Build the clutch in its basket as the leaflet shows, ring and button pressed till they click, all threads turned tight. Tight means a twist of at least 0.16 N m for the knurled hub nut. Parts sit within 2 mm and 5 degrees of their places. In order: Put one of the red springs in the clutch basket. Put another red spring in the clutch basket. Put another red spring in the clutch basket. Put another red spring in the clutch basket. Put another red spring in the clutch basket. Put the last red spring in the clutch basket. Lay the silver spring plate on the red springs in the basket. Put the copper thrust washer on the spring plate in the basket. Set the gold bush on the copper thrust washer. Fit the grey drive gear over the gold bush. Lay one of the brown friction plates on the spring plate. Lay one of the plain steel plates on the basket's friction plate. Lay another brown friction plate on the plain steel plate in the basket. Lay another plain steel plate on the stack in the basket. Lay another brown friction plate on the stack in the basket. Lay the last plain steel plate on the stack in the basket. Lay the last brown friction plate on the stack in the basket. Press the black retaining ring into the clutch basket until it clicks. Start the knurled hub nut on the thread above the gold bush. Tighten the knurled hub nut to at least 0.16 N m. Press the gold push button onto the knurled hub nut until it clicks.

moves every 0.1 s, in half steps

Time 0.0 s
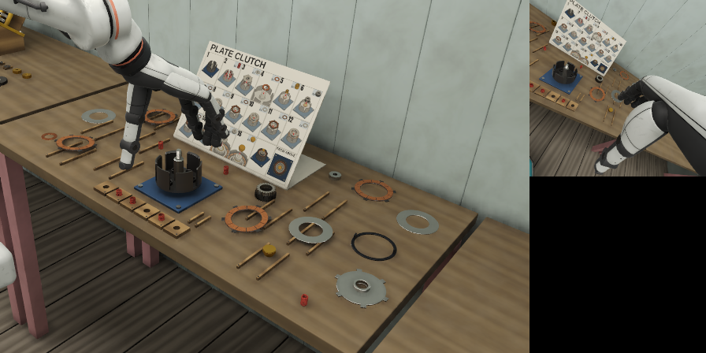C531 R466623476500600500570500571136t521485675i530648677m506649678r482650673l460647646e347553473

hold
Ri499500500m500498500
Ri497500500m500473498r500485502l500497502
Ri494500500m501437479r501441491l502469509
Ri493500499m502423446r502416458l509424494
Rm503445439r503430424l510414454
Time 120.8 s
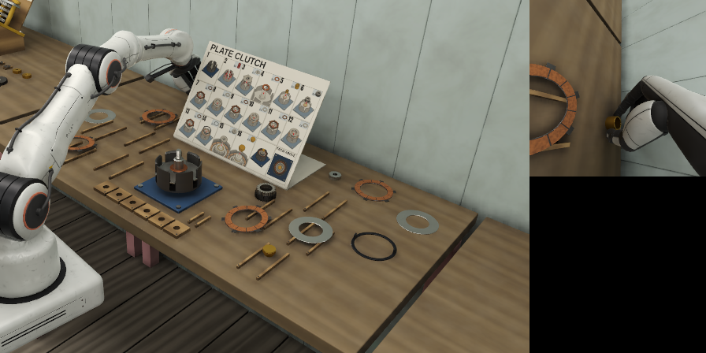C531 R458695693544588517463500593014t521541677i522591678m509562606r486557593l470556584e416620555

Rt501511497i501490497m500499495r500500496l501501496
Rt501513497i501489497m500499495r500500496
Rm500500495r500500496l501501496
Ri502489497m500500495r500500496l501501497
Rm500500496r500501496l500501497
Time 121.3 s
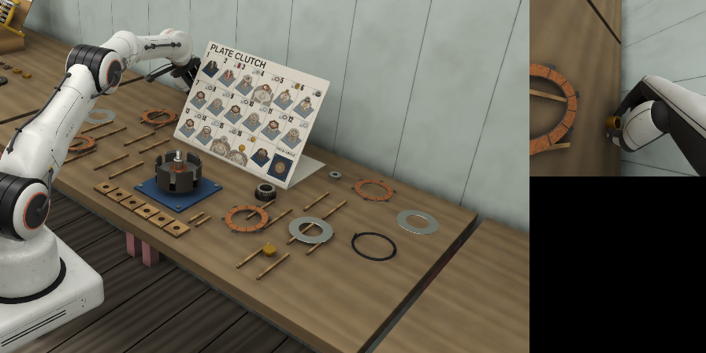C531 R458695693544588517463500593012t521542676i522589678m509561598r486557587l470557578e416620555

Rm500500496r500501496l500501497
Rm500500496r500501496l500501497
hold
R499496496m500500496r499501497l500501497
R499494496
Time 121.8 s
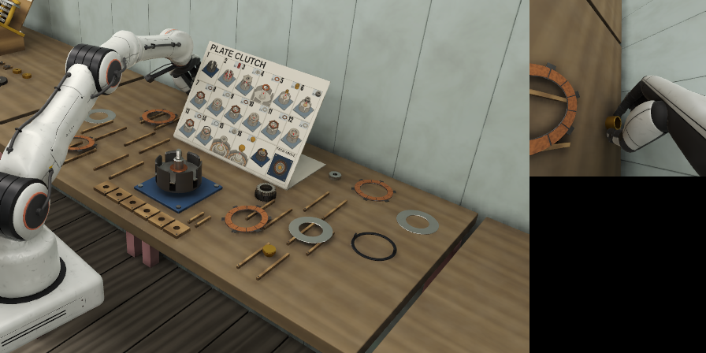C531 R458695692544588517463500593012t521542676i522589678m510562592r486558582l469559574e416620555

Rm500501497r499502498l500501498
hold
Rm499502498r500502498
hold
R500494498
R500492498
R499484496
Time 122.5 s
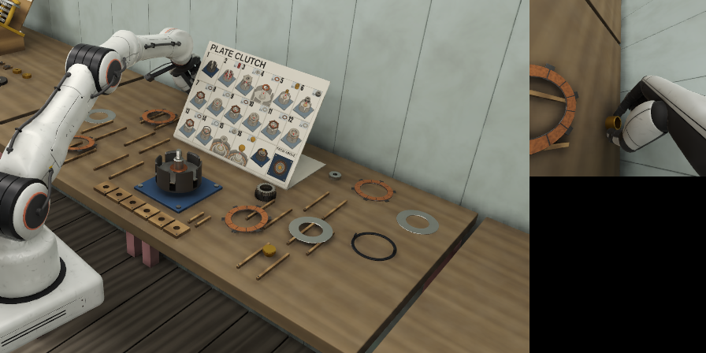C531 R458695693544588517463500593013t521542676i522589678m509564589r486561579l469560572e416620555

R499472496
R495462480500504500500
R483460450500508500500
R472458423500512500500
R468454407500516498500
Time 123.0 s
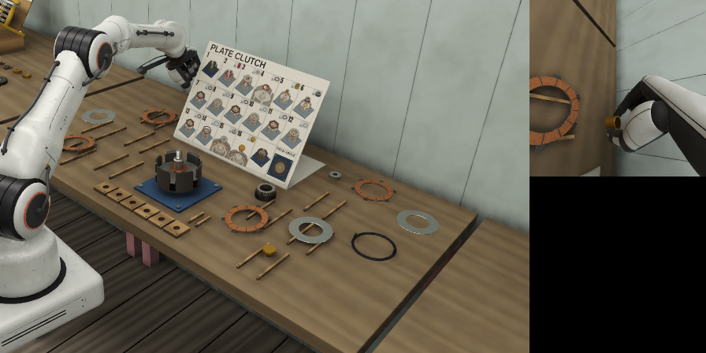C531 R455686683544588516468499595013t521542676i522589678m509564589r486561579l469560572e412606546

R467456399498516498500
R466454391498514500500
R469454385498510500500
R476456378496502501500
R485464383494494501500t502512497i501490497
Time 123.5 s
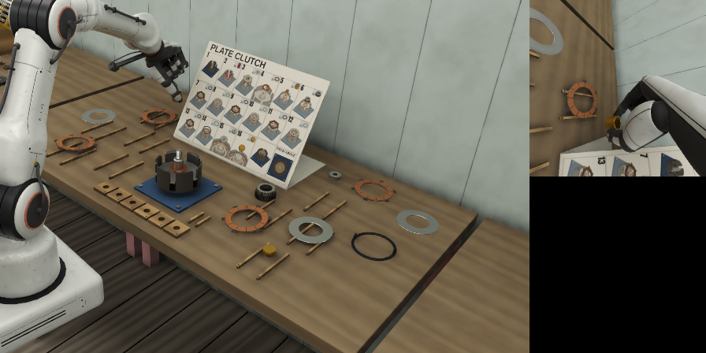C531 R447674653547588513477498597013t521542676i522589678m509564589r486561579l469560572e402583519

R494472392494486501500
R502478403496480502500
R507484414496478502500
R510488422494478503500
R514490424494476503500
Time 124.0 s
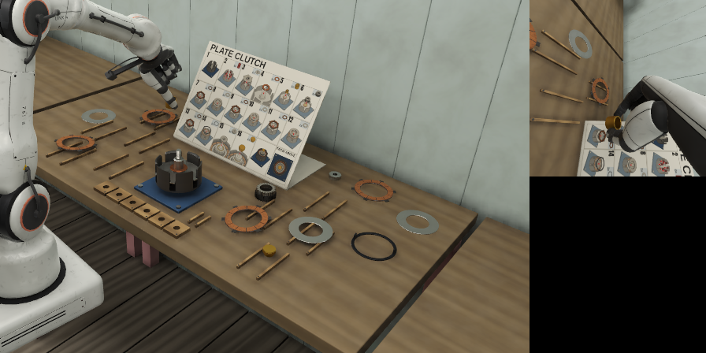C531 R446669628544588520460499592013t522542676i522590678m509564589r486561579l469560572e398575497

R519488411496474502500
R522486392498474502500
R525484380498478502500
R528486373496484502500
R530488373494490503500
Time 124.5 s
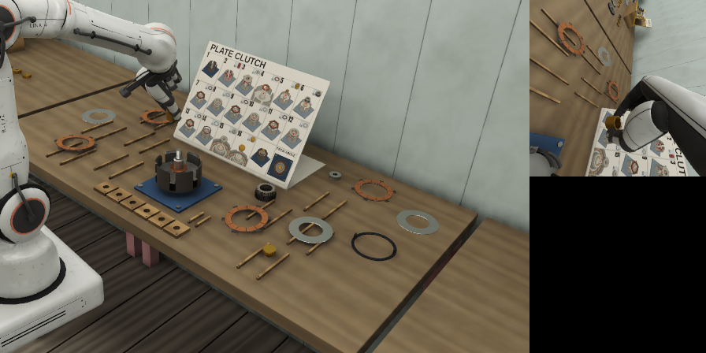C531 R451665600538588529441498581013t522542676i522590678m509564589r486561579l469560572e391573480

R530490375494496501500
R530490377
R529490383
R524496404494502501500
R519502429
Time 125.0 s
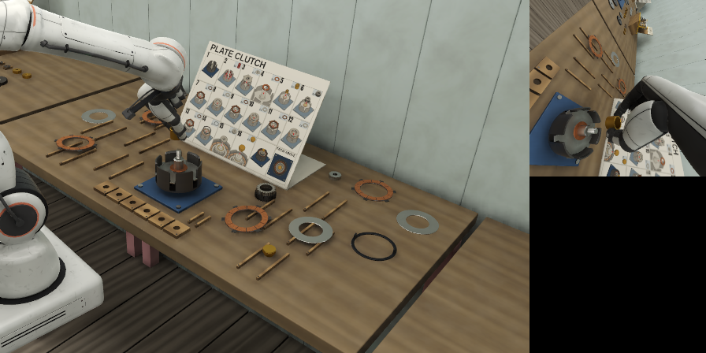C531 R458662569538587531440498580013t522542676i522590678m509564589r486561579l469560572e376575470

R513504460
R506502487
R502502498
hold
hold
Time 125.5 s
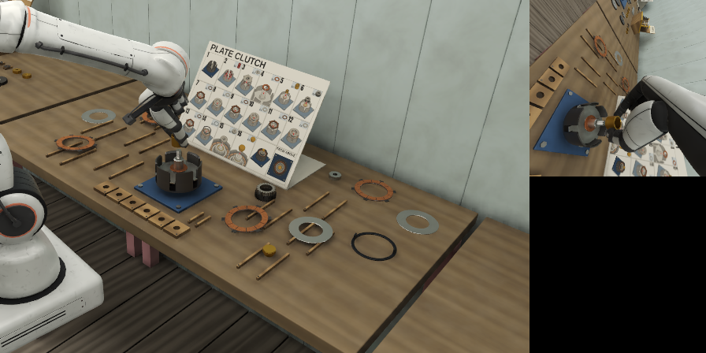C531 R460663563538588528440500580013t522542676i522590678m509564589r486561579l469560572e375575470

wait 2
R500500500
hold
R502500500
R502500500
hold
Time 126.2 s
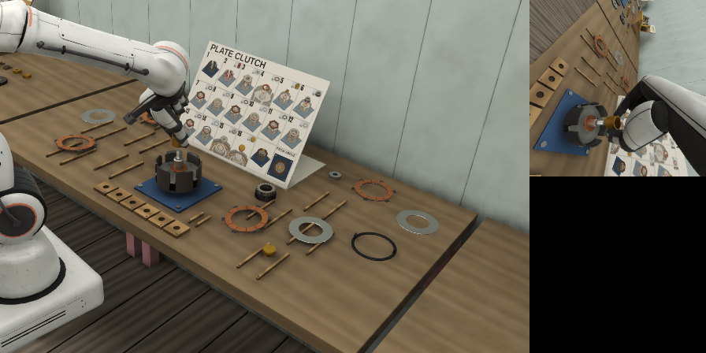C531 R460664564538588528440500580013t522542676i522590678m509564589r486561579l469560572e375575471

hold
R498514500507500491500
R496528501514500486500
R496538499511500489500
R500540498
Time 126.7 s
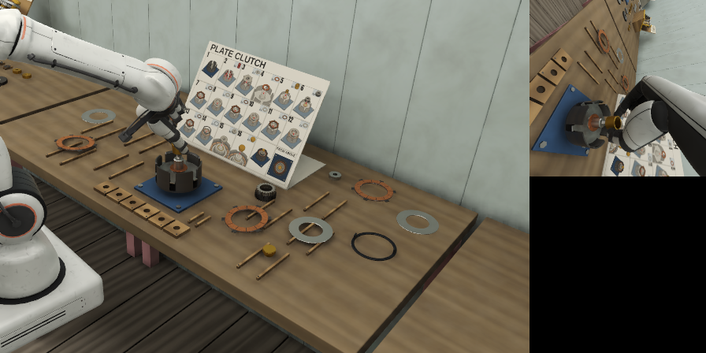C531 R460670564544583533440500580013t522542676i522590678m509564589r486561579l469560572e373576469

R500532500502500498500
R500520500
R500514498
R500514498
R500510500
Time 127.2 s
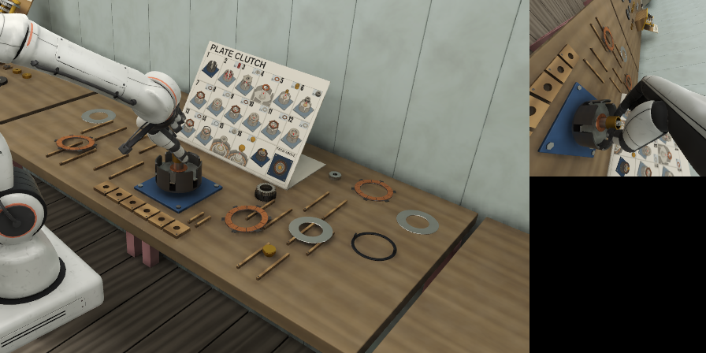C531 R460675564544583534440500580013t522542676i522590678m509564589r486561579l469560572e375575470

hold
hold
R498506500
R498516500
R500518500
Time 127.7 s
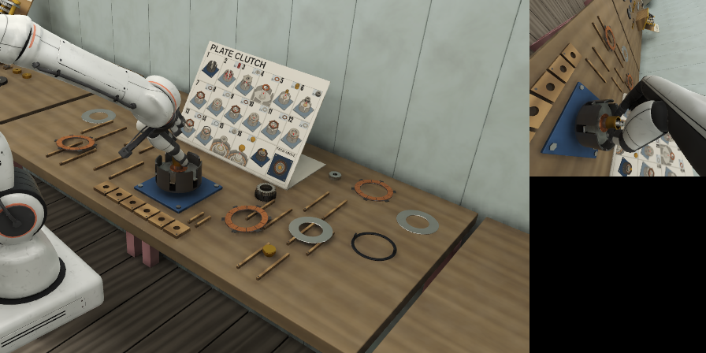C531 R460678564545583534440500580013t521542676i522589677m509564589r486561579l469560572e376575471

R500512500t501509498i501492498
R500506500t500503499i500497499
R500504500t500499500i500501500
Rt500499500
R500498500t500499500i500502500
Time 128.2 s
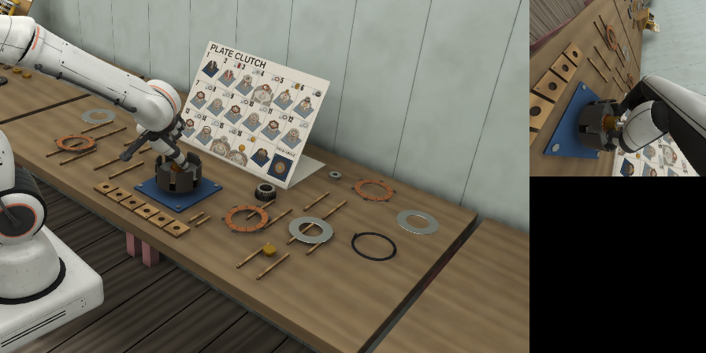C531 R460679564544583534440499580016t521540676i522591678m509564589r486561579l469560572e377575472

R500494500t500498500i500503500
R500488500t500497500i500503500
R500480500
R504474499500502502500t500498500i500503500m500500503r500498503l500499502
R526468501497514506500t500493500i499509500m500497510r500497509l501497507
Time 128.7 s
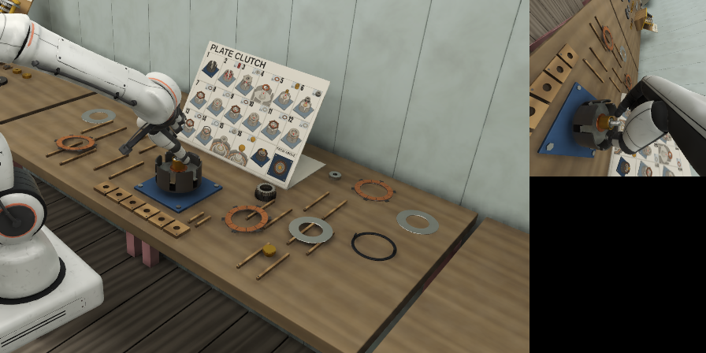C531 R460675564544583533442499581021t521537676i522595678m509564590r486559581l469559573e375575471

R555468501490528513500t500487500i499514500m500497511r500499507l500498505
R587478503487544522500t500487500i500513500m500499505r500499504l501498507
R607492504487556528500m500501507r500500503l500500504
R617504503490560532500m500501506l500500502
R617512499494560531500r500500503l500500502
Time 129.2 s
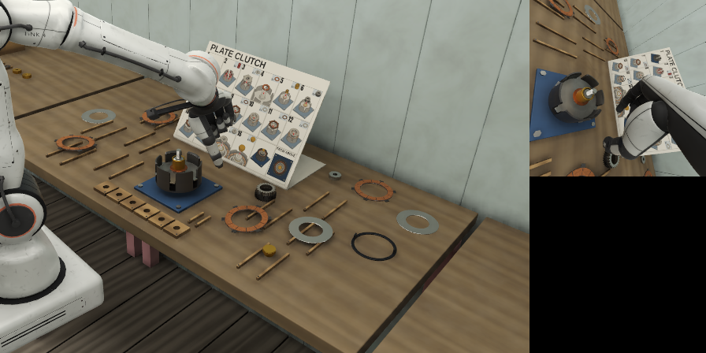C531 R486672563529596505485499599042t521523676i522610678m509562604r486558589l469557581e391573480

R619524497498560531500m500500502r500500503
R613532498500556528500m500500501r500500503l501500502
R608538496503554526500r500500503l501499502
R594540494507548521500r500499502
R568540493506536513500
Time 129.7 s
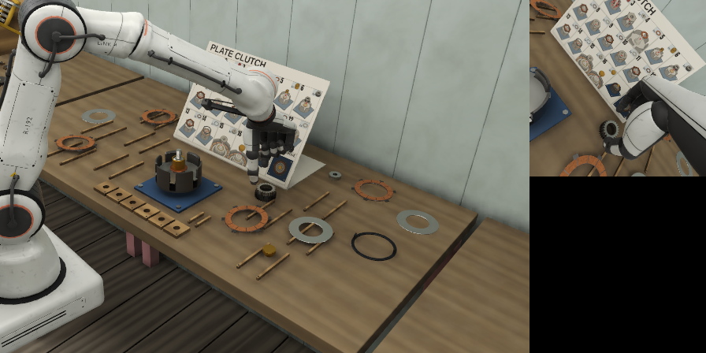C531 R513682562501600498534501594042t521523676i522610678m509562605r486557593l470556584e417578492

R538538495505520505500
R516524498504510499500
R504510499
hold
hold
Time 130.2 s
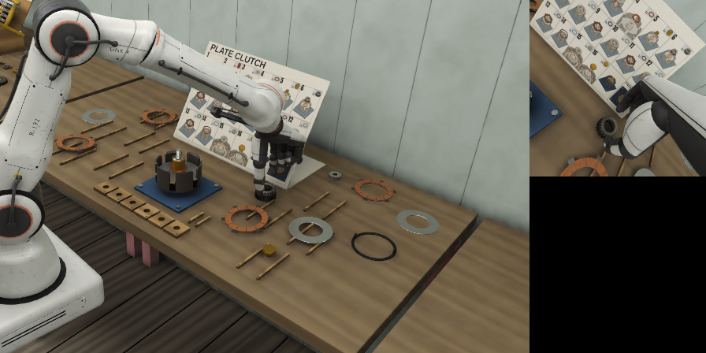C531 R516687562500600500540500592042t521523676i522610678m509562605r486557594l470556584e422580493

hold
hold
hold
R496498497
hold
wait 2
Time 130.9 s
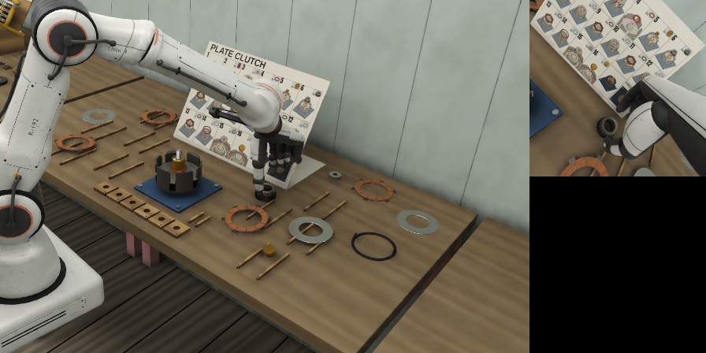C531 R516687562500600500540500592042t521523676i522610678m509562605r486557594l470556584e421579493

R500518500
R500534502
R498534502
R500524500t500502500i500498500
R500514498t500505500i500497500
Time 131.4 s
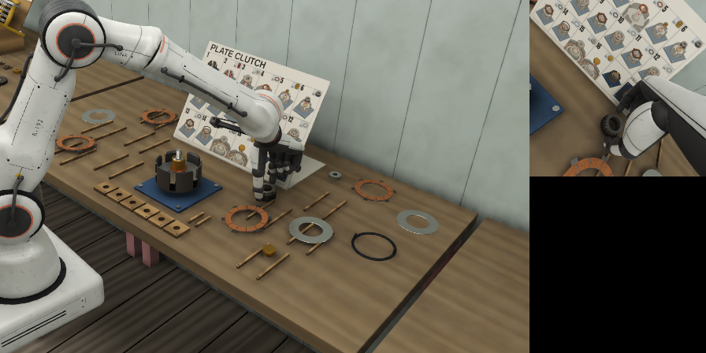C531 R516694563500600500540500592042t521523676i522610678m509562605r486557594l470556584e424581494

R498508498t500502500i500499500
R498502498t500505500i500496500m500500499
Rt500499500i500500501m500500501
Rm500500501
Rt500502500i500498500m500500501
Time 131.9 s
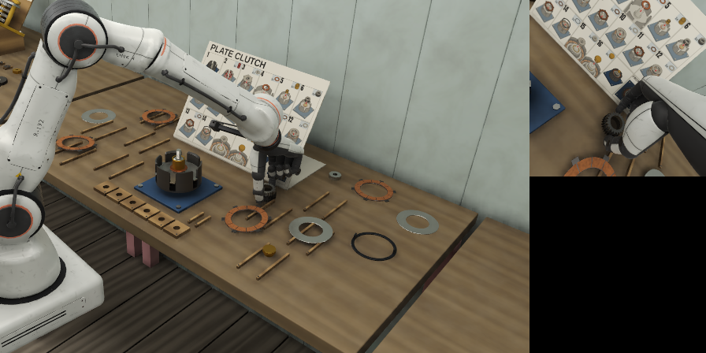C531 R516695562500600500540500592038t521526676i522608679m509562606r486557594l470556584e425581494

Rt500509500i500491499
Rt500512500i500487499
Rt500501500i500499500
Rt500504499i500496499m500500498r500500498l501500499
Rt501511498i501489498m500499495r500500496l501500496
Rt501516497i501484497r500500496
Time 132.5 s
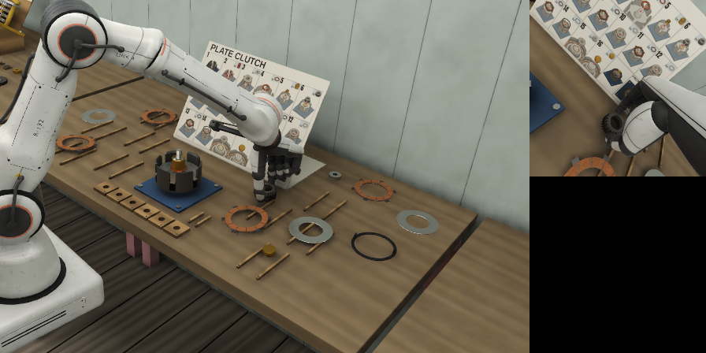C531 R516695562500600500540500592028t521532676i522601678m509562605r486557593l470556584e425581494

Rm500500495r500500496l501501496
Rt502518496i502483496m500500495r500500496l501501496
Rr500500496
Rm500500496r500501496l500501497
Rm500500496r500501496l500501497
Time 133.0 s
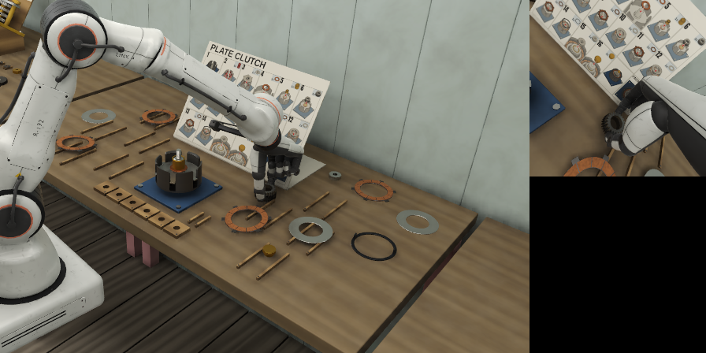C531 R516695562500600500540500592025t521533676i522599678m509561597r486557586l470557577e425581494

hold
Rm500500496r499501497l500501497
R500496500
R500490500m500501497r499502498l500501498
R498478498t501515497i501486497m500502498l500501499
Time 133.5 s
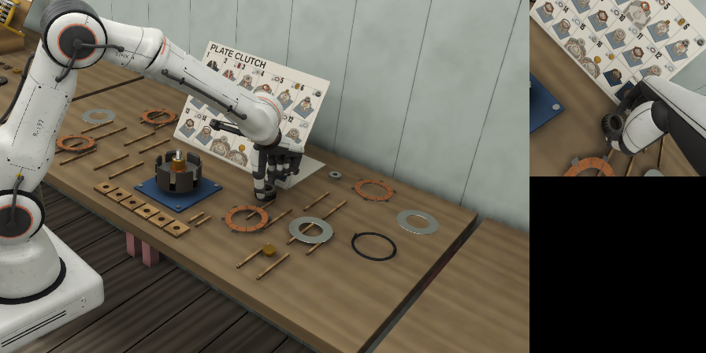C531 R516694562500600500540500592024t522534676i522598677m509561591r486558581l469559573e425581494

R494468499500498500500
R470458500500492500500i502486497r500502499
R440454502500484500500t501516497i502485497m500501500
R413446501500478500500t501517497i502484497
R402442503498474500500
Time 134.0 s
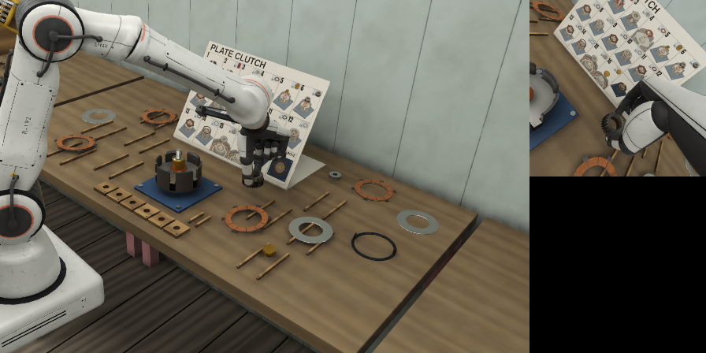C531 R505684563501600500530499596025t522535676i521599678m509564589r486561580l469559573e414577490

R398440503498472502500
R396440503498472502500
R398442503501472504500
R398442503501472504500
R400444503499472504500
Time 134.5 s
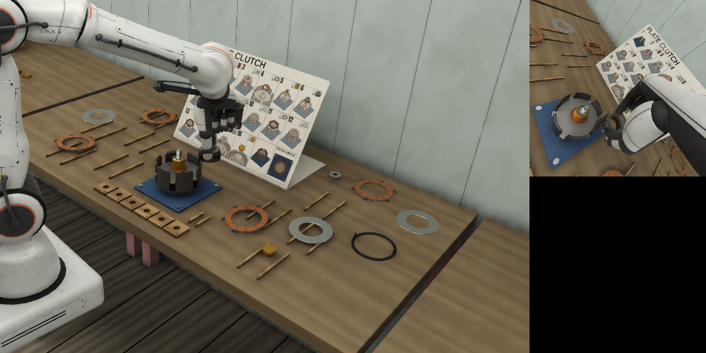C531 R477668564502600501504499600025t522535677i521599678m509564589r486561580l469559573e394573482

R409450502499474504500
R430474501499480504500
R454498502499486504500
R478508501
R494504499
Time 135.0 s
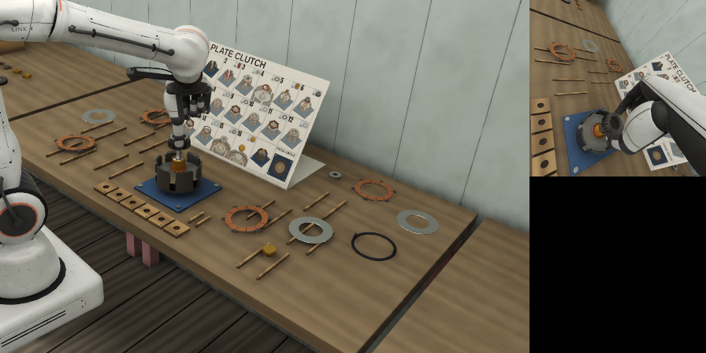C531 R461663564502600500488500599025t522535677i521599678m509564589r486561580l469559573e386573477

hold
R500500500
hold
Rt500516496i503483496
R499500496502500500500
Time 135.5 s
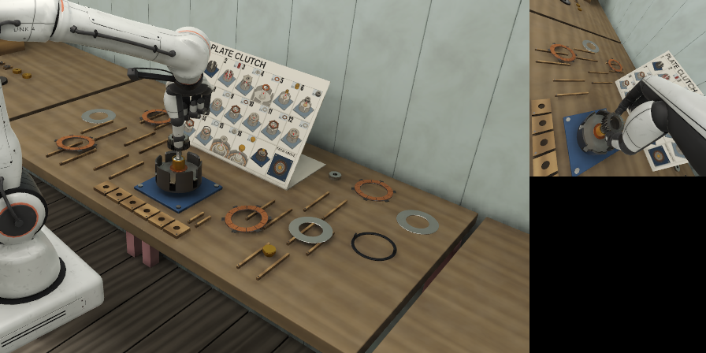C531 R460664565500600500488500599025t521535677i521599678m509564589r486561580l469559573e387573477

R497512492510500497500
R496526488515500494500
R494532489515500492500
R497528490513500492500
R498518496507500495500
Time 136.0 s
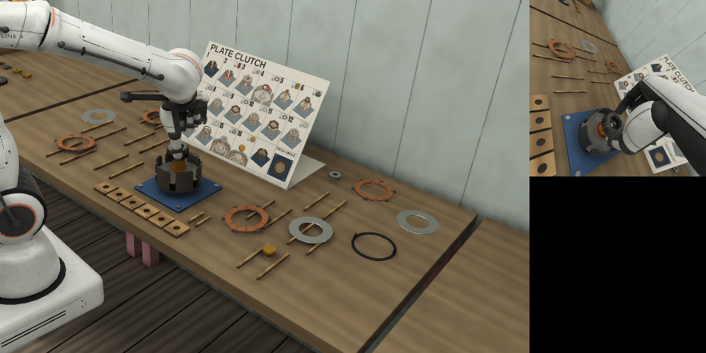C531 R460670563505599511488490599025t521535676i522599678m509564589r486561580l469559573e382574475

R500510500
R502506504
R502506504
R502504504496500502500
R502504504493500505500
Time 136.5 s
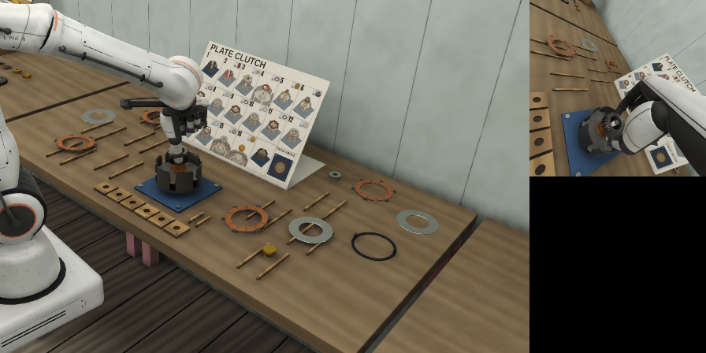C531 R460673564505599511488490599025t521535676i522598678m509564589r486561580l469559573e384573476

R503504506489500507500
R502504504489500507500
R502502502493500505500
hold
hold
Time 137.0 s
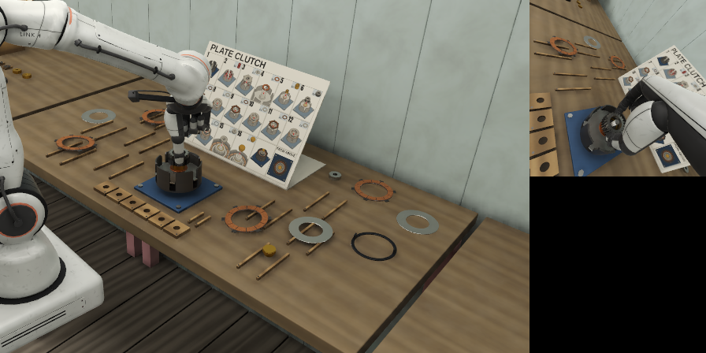C531 R461674564500600503488497599025t521534676i522598678m509564589r486561580l469559573e389573479

R500508498500500500500
R500516500498500500500
R500518500
R500512498t501513497i501488497
R500506498500500500500t500504499i500496499
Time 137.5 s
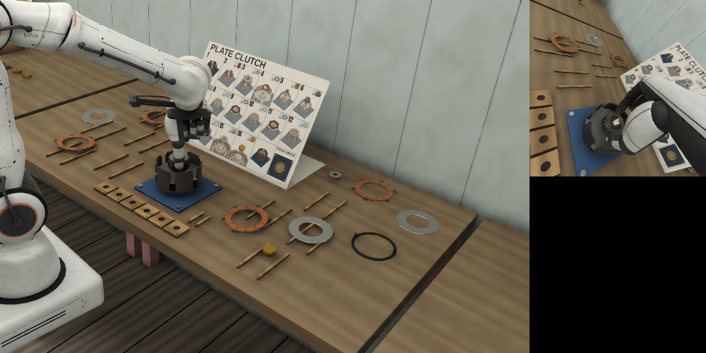C531 R460678564500600502488498599025t521534676i522598678m509564589r486561580l469559573e390573480

R500502500t500499500i500501500
Rt500499500
R500496498t500498500i500502500
R498494498t500498500i500502500
R500490498t500494500i500505500m500499502r500499502l500499502
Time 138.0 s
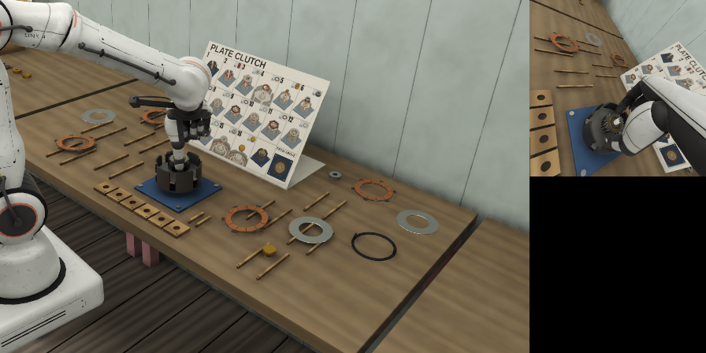C531 R460678564500600502488498599030t520532676i522601678m509564589r486561580l469559573e390573480

R500482498t501495500m500499508r500498506l500500504
R502472498t501498500i500502500m500497510r500498505l501497507
R515460490500506502500t501495500i500506500m500498510r500498509l501499504
R533456478499514504500t500490500i499511500m500500508l501497505
R561474458499524504500t500484500i500516500r500499507l501498504
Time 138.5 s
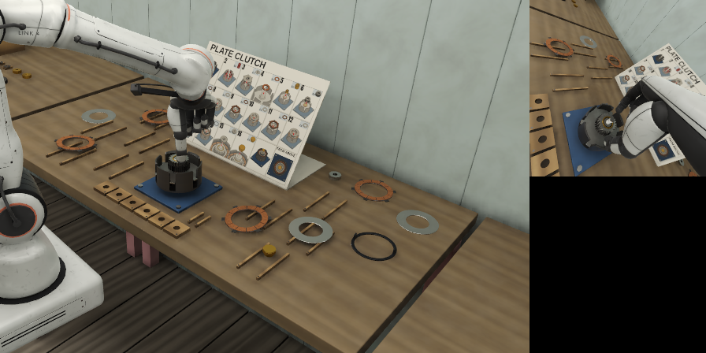C531 R464669562499600502493498600041t521523676i522610678m509561602r486557590l469557580e388573478

R582500445499532506500t500482500i500517500m500501503r500500503l501498504
R589522438499536506500t500486500i500513500r500500502
R591532438499536506500l500500502
R587540440499534506500i500503500
R583548443499532504500
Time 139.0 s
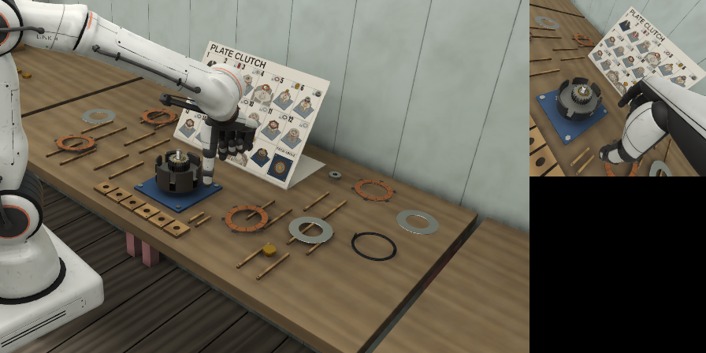C531 R487674547492600503525499597070t521504677i521629678m509562605r486557594l470555584e397573482

R576554446498532502500
R569550453498528502500
R554542463500522500500
R535534473500514498500
R516520486498508498500
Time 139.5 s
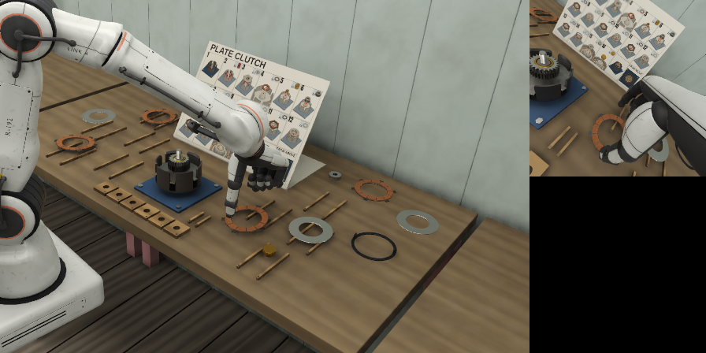C531 R503686535489599506546500589070t521504677i521629678m509562605r486557594l469555585e410575484

R505508495
hold
hold
hold
R492516499505502491500
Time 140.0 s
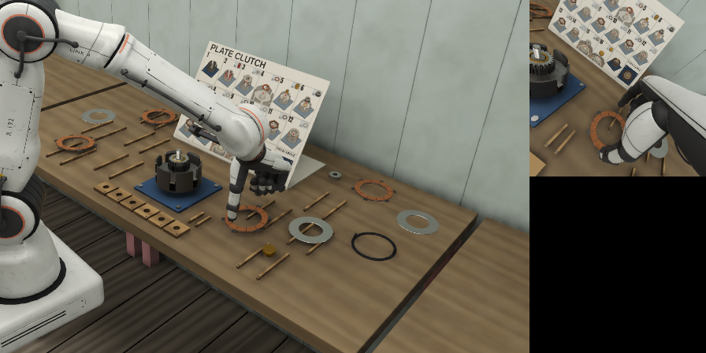C531 R504688535490599505547500588070t521504677i521629678m509562605r486557594l469555585e410575484

R488532498510504483500
R491534495508504485500
R498524496
R500518498500500500500
R498510500
